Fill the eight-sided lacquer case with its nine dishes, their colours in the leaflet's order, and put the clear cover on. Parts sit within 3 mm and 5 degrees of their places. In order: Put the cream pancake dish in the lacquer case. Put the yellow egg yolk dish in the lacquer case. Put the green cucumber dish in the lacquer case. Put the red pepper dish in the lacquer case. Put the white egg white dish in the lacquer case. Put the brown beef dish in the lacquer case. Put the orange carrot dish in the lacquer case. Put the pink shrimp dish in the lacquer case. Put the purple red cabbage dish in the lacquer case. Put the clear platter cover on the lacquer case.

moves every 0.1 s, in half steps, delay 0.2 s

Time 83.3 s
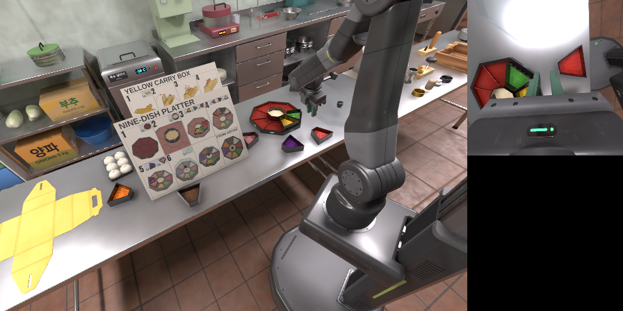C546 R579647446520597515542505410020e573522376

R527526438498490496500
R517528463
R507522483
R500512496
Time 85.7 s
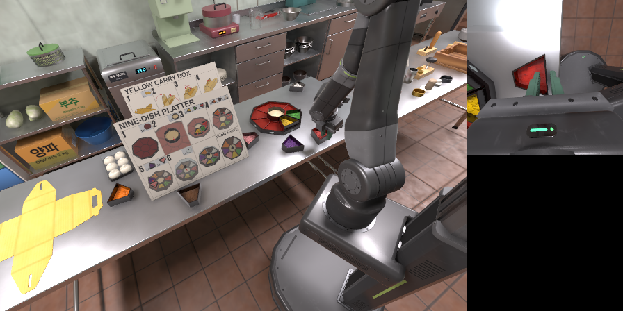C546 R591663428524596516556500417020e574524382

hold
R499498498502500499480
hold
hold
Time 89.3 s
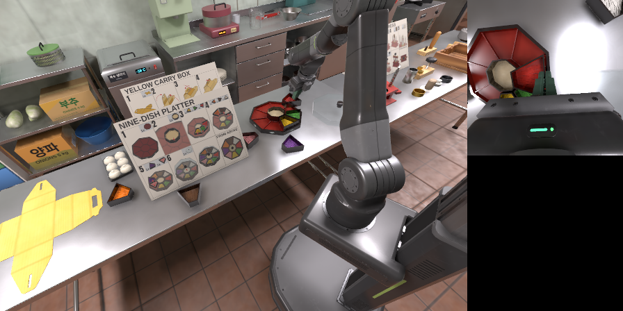C546 R567651488486596525587500549002e574534402

hold
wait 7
R500496496
hold
hold
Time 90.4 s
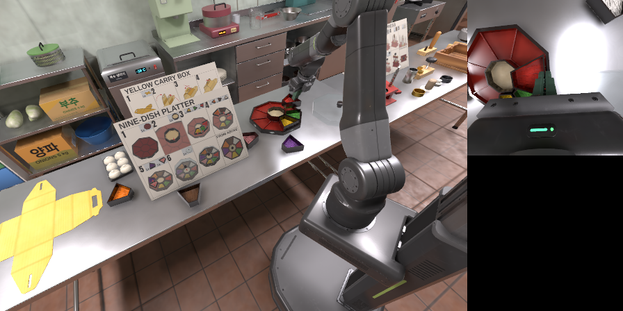C546 R567652488486596525587500549002e573535403

hold
R502500499
R502504499
R502508499
R502508499
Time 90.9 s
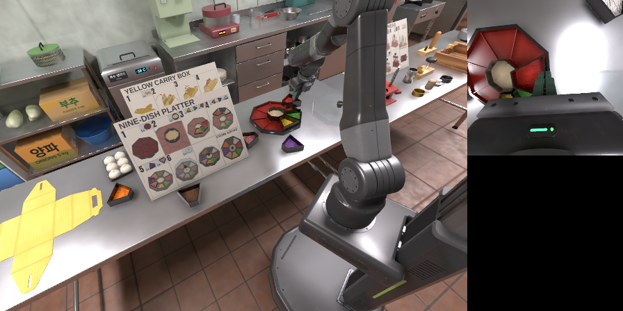C546 R568652488486596525587500549002e573534403

R501508497
R501508497
R501510497
R499510498
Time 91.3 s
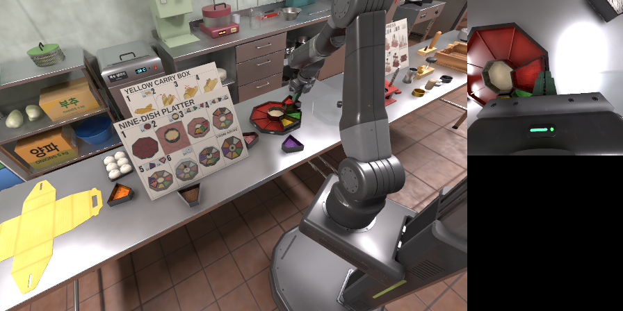C546 R568654488486596525587500549002e573535404

R499508498
R501508497
R501510497
R501510497
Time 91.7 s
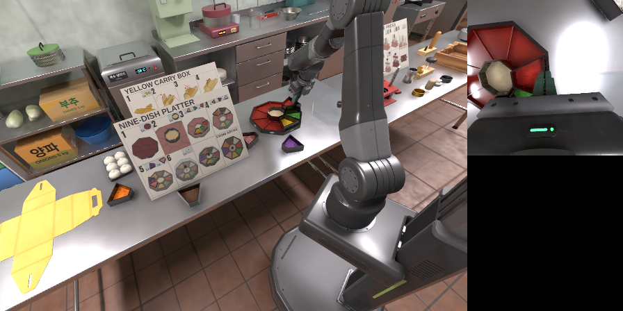C546 R568657488486596525587500549002e573536406

R499508498
R499508498
R498510496
R500510496
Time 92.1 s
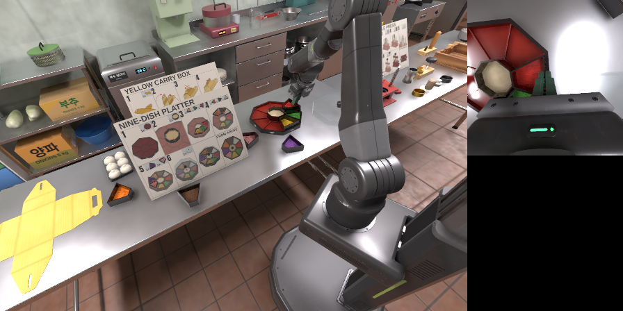C546 R568659488486596525587500549002e573537407

R501508497
R501508497
R501508497
hold
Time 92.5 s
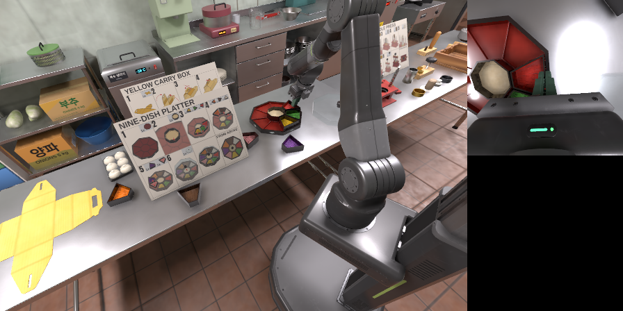C546 R568661488486596525587500549002e573538408

hold
R499500498500500500518
hold
hold
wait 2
